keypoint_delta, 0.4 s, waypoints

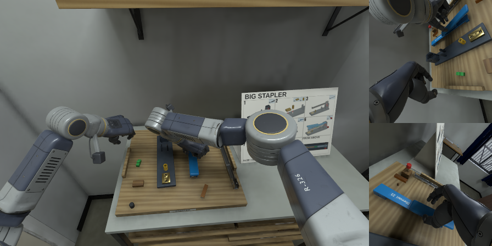R 39 530 425, 2 99 13, 100 -2 3, 37, tips 15 20 124, 23 72 126, 6 73 125, -10 40 66, -21 39 59. L -228 459 426, -23 91 35, -82 0 -57, 13, tips 15 -27 124, 15 -67 125, 6 -44 74, -10 -40 66, -21 -39 59. Base. Camera 611, 0 66 75, 100 0 0

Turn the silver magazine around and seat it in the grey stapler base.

R571490459506499502490501502t500505499i500496500m500496499r500500501l500500500 L500500500503500503496500498t500500500i500500500m500500500r500500500l501500499 B500500500
